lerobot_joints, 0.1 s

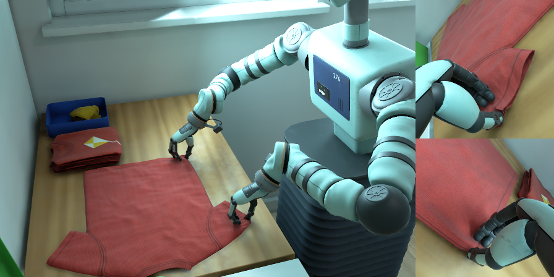R joints 47 44 -43 115 56 -103 93, 518 -147 793, 0 0 -100, 100 0 0, 10, tips 13 27 105, 18 49 105, 3 50 105. L joints 64 64 -75 134 55 -94 120, 436 168 794, 0 0 -100, -100 0 0, 16, tips 13 -24 105, 17 -52 105, 4 -53 105. Torso joints 184. Base. Camera 754 902 1536, -25 -81 -53, -96 29 0
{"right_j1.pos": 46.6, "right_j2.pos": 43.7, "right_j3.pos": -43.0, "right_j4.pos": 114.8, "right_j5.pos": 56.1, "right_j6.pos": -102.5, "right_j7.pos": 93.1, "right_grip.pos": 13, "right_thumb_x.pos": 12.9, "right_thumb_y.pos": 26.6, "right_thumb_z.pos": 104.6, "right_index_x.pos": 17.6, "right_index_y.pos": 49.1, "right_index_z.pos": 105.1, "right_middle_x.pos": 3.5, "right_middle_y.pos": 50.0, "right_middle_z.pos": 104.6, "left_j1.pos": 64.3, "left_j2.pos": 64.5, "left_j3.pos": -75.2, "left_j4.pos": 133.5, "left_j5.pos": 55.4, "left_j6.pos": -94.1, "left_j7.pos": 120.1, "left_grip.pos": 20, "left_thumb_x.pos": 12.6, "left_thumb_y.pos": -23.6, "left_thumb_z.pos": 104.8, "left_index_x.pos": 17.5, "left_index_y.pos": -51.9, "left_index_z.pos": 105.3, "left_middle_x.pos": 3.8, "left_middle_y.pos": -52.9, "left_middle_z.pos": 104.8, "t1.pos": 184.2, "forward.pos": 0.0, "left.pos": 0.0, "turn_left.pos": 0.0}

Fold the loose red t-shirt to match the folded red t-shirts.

{"right_j1.pos": 47.0, "right_j2.pos": 43.4, "right_j3.pos": -43.0, "right_j4.pos": 113.7, "right_j5.pos": 56.1, "right_j6.pos": -102.0, "right_j7.pos": 92.5, "right_grip.pos": 3, "right_thumb_x.pos": 12.9, "right_thumb_y.pos": 31.6, "right_thumb_z.pos": 104.6, "right_index_x.pos": 17.6, "right_index_y.pos": 45.1, "right_index_z.pos": 105.1, "right_middle_x.pos": 3.5, "right_middle_y.pos": 46.0, "right_middle_z.pos": 105.6, "left_j1.pos": 64.2, "left_j2.pos": 64.2, "left_j3.pos": -75.2, "left_j4.pos": 132.6, "left_j5.pos": 54.8, "left_j6.pos": -93.4, "left_j7.pos": 119.5, "left_grip.pos": 9, "left_thumb_x.pos": 12.6, "left_thumb_y.pos": -29.6, "left_thumb_z.pos": 104.8, "left_index_x.pos": 17.5, "left_index_y.pos": -46.9, "left_index_z.pos": 105.3, "left_middle_x.pos": 3.8, "left_middle_y.pos": -48.9, "left_middle_z.pos": 105.8, "t1.pos": 183.8, "forward.pos": 0.0, "left.pos": 0.0, "turn_left.pos": 0.0}
